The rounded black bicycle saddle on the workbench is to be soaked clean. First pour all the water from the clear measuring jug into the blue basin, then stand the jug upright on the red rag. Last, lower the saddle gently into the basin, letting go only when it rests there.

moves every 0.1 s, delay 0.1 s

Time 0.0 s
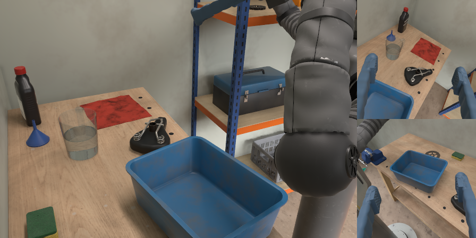C529 R554542518468544416405493532124e618573613 L517534432434545560562488577124e542565338

hold
R496506499500501500500
R489515498500503500500
R480528496500506499500
R471540494501508498500
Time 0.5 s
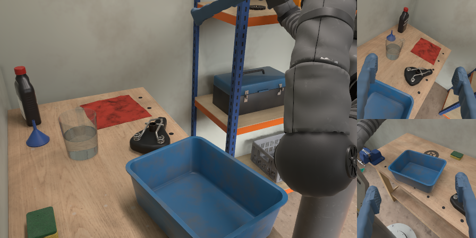C529 R553544518467543416406493533124e619573613 L517534432434545560562488577124e542565338

R465548493501510498500
R462552492501510498500
R460553492501511498500
R458552491501511498500
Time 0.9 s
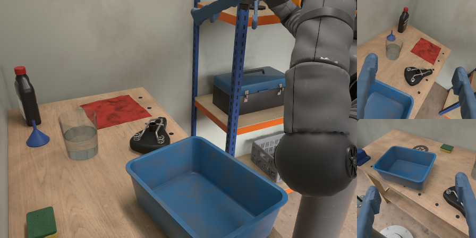C529 R540561515459545421410495543124e622573613 L517534432434545560562488577124e542565338

R456551491501512498500
R454549491501512499500
R452547491501512499500
R450545490501512499500
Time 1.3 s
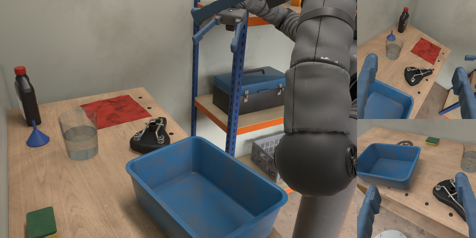C529 R524579512450547427416497555124e615577613 L517534432434545560562488577124e542565338

R448543490501512498500
R446540490501512498500e453521490
R443536491501512498500e451520487
R441533490501511499500
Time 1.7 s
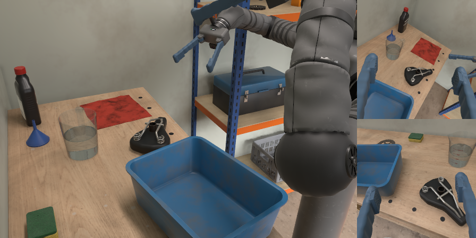C529 R506593509443549434424498565124e601584611 L517534432434545560562488577124e542565338

R439529490501511499500
R438526490501511498500
R436521490501511498500
R435518490501511499500
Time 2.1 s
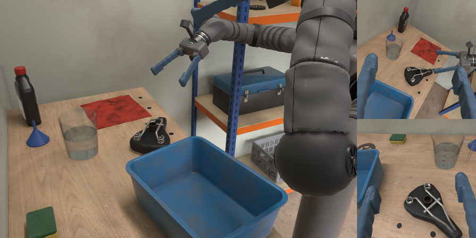C529 R486603506436551442432499573124e583592605 L517534432434545560562488577124e542565338

R434516490501511499500
R433515490501511499500
R434517489501511499500e456506464
R437522489501510499500
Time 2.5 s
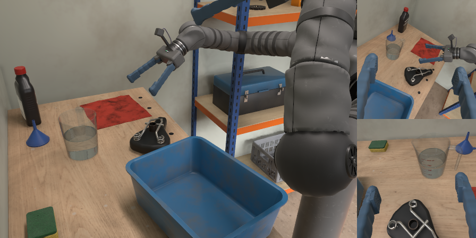C529 R463609502431552450441500581124e566596594 L517534432434545560562488577124e542565338

R444530489501510499500
R453538490501509499500
R466539491501507499500
R478534493501505500500
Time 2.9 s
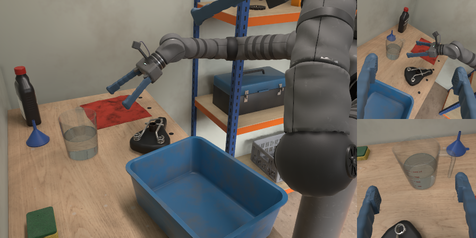C529 R445620499428554458450500586124e554600582 L517534432434545560562488577124e542565338

R488523496
hold
hold
R500501500500501500500
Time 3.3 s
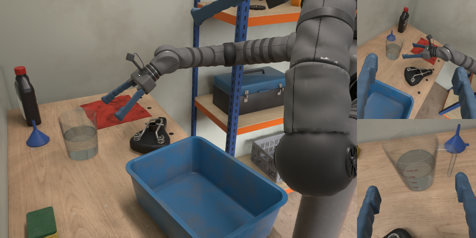C529 R441627497426555460452500588124e551604577 L517534432434545560562488577124e542565338

hold
R500500500
R499501499
R495506497
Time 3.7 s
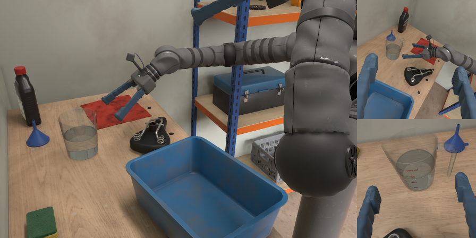C529 R441628497426555461453500588124e551605577 L517534432434545560562488577124e542565338

R489512493
R483520489
R478526486
R476528485
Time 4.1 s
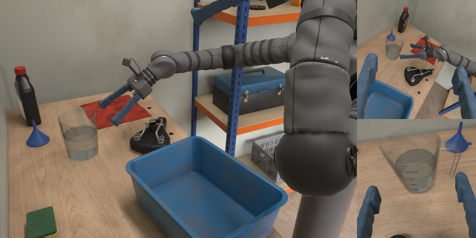C529 R438631495426555461453500588124e549606574 L517534432434545560562488577124e542565338

R477527486
R482522489
R487516492
hold
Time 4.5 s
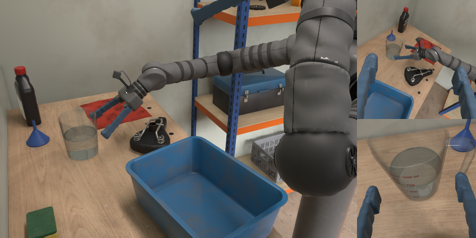C529 R429641490426555461453500588124e545610566 L517534432434545560562488577124e542565338

R497503498
hold
hold
R495504497
R489508494
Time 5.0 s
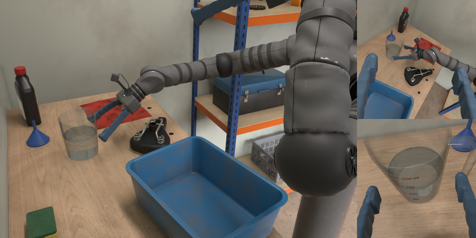C529 R428642490426555461453500588124e544611563 L517534432434545560562488577124e542565338

R484512491
R482513491
R483513490
R483513490
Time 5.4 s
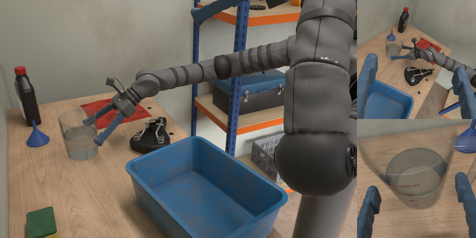C529 R423646487426555461453500588124e542612558 L517534432434545560562488577124e542565338

R484512491
R485510493
R490506495
hold
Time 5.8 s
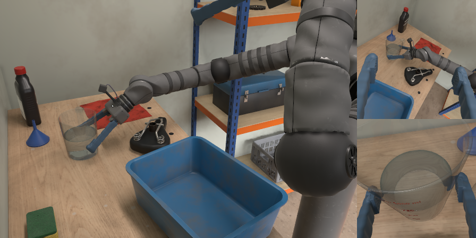C529 R418650484426555461453500588124e539612550 L517534432434545560562488577124e542565338

hold
R500500500500500500460
R500500500500500500460
R500500500500500500460
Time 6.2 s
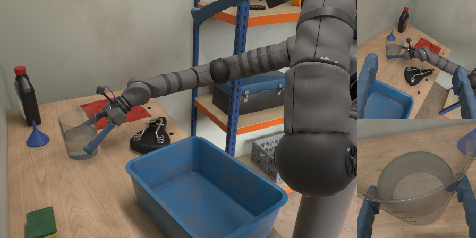C529 R416651484426555461453500588124e538612549 L517534432434545560562488577124e542565338

hold
R501501499500500500490
R501501500500500500490
R501499500500500500490
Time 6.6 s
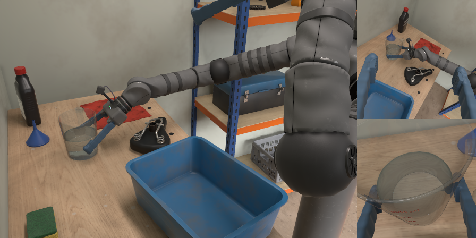C529 R416651484426555461453500588114e538612549 L517534432434545560562488577124e542565338

R501492500
R500481500
R500464500
R499450500
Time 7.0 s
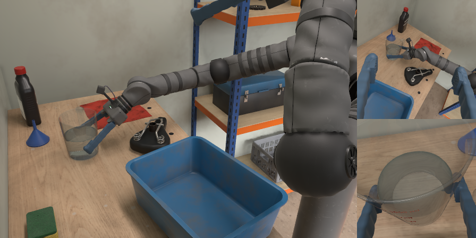C529 R417650484426555461453500588114e538612549 L516534432434545560562488577124e542565338

R501443500
R500442500
R500451499
R500465500
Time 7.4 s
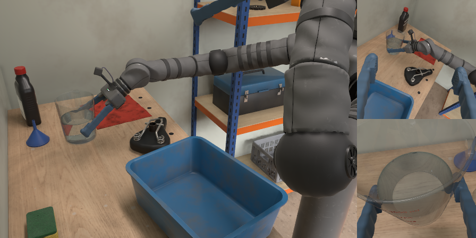C529 R417632484426555461453500588114e536603552 L517534432434545560562488577124e542565338

R501480500
hold
hold
hold
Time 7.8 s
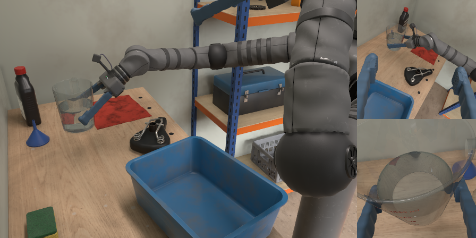C529 R417624483426555461453500588114e535599553 L517534432434545560562488577124e542565338

hold
R500494491500497501500
R501490479501492502500
R501484463501487503500
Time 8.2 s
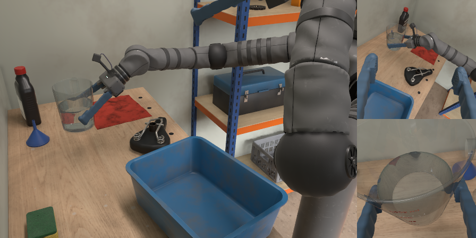C529 R417623483426555460452500588114e535598552 L517534432434545560562488577124e542565338

R503481452502483504500
R506480447502480504500
R511480445503478505500
R517482446503478505500
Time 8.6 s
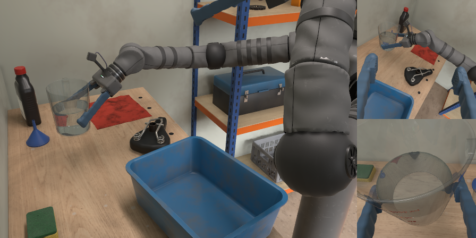C529 R417618468433553448437496577114e532595544 L517534432434545560562488577124e542565338

R523485448503478505500
R529488450502478504500
R535490453502478504500
R541494455502478504500
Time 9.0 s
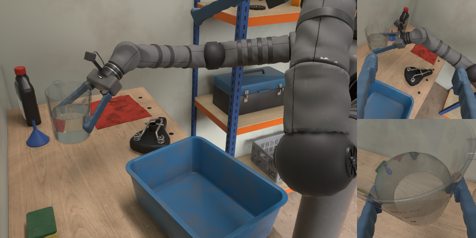C529 R424613450446552434419490558114e529592536 L517534432434545560562488577124e542565338

R546496457502478504500
R549498459503478504500
R550499460503478504500
R551499460503478504500
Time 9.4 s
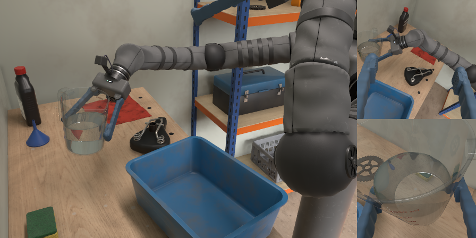C529 R436612436460552425409485538114e529593533 L517534432434545560562488577124e542565338

R551499460502478504500
R552499460502478504500
R551499461502478504500
R550498461503478506500
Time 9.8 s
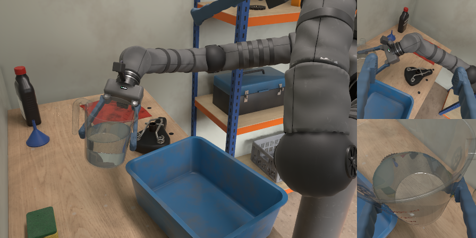C529 R456612420481554418403478509114e529594529 L517534432434545560562488577124e542565338

R547498463503479508500
R542497466502481511500
R536497470501483513500
R525495477500487516500
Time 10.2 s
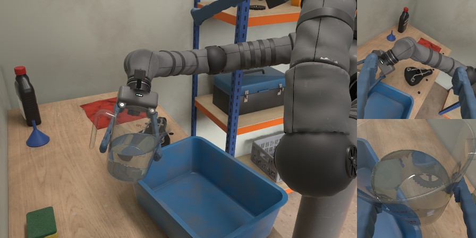C529 R472612407497556417406470483114e528592522 L517534432434545560562488577124e542565338

R515494485499492517500
R506494492498496515500
R502495497498498511500
hold
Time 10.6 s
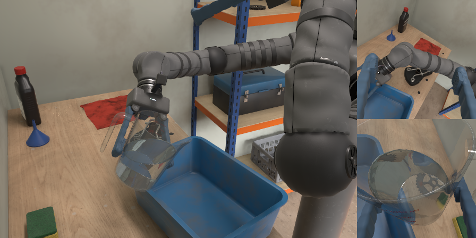C529 R479611400496555417416452473114e528593521 L517534432434545560562488577124e542565338

hold
hold
hold
hold
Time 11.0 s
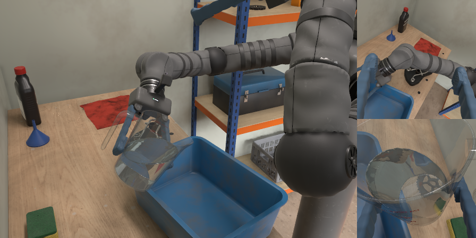C529 R479610400494554416419448472114e528593522 L517534432434545560562488577124e542565338

R500498500499500504500
R500498500498499508500
R501497500497499513500
R501497500497499515500e502512510
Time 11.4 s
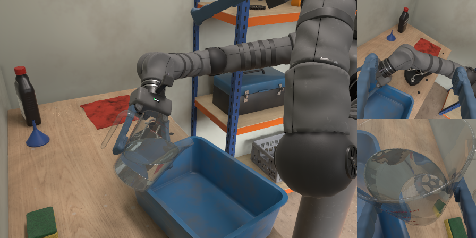C529 R478610400492554416421446472114e529594523 L517534432434545560562488577124e542565338

R502496499497499515500
R501497499497499514500
R502497499497499513500
R502497500497499513500
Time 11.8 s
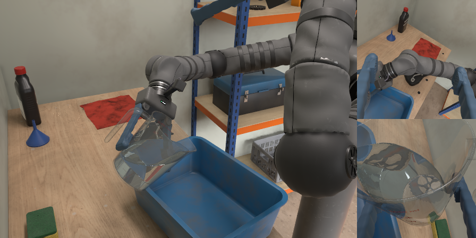C529 R479610399483549414433431474114e529597526 L517534432434545560562488577124e542565338

R502497500497499512500
R502498500497499512500
R502498500498499512500
R503497500498499512500
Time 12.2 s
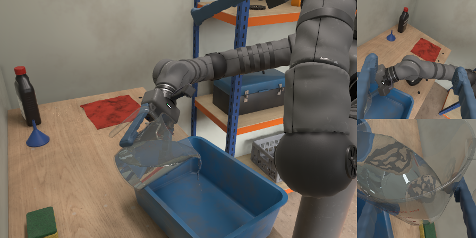C529 R479610399477543413445420475114e530601529 L517534432434545560562488577124e542565338

R502497500498499512500
R503497500497499512500
R504497500497499512500
R505497500497499512500
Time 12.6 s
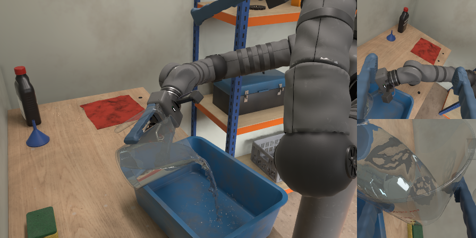C529 R480609399472537412458412477114e531603531 L517534432434545560562488577124e542565338

R506497500497499512500
R506496501497499512500
R507495501497499512500
R507496501497499512500
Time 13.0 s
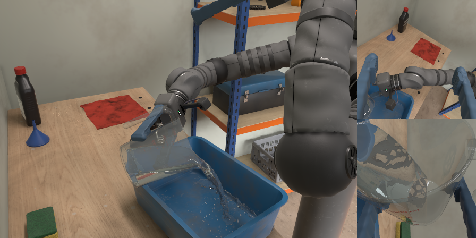C529 R482608399468530410472406479114e533607533 L517534432434545560562488577124e542565338

R508496500497499513500
R508496501497499513500
R509495501497499513500
R509494501497499513500
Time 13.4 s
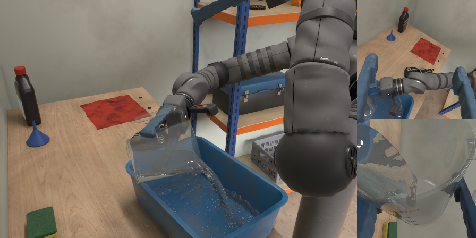C529 R484607399465523409485403482114e534611535 L517534432434545560562488577124e542565338

R512492501497499515500
R515490502496499517500
R517488503495499518500
R518487503495499518500
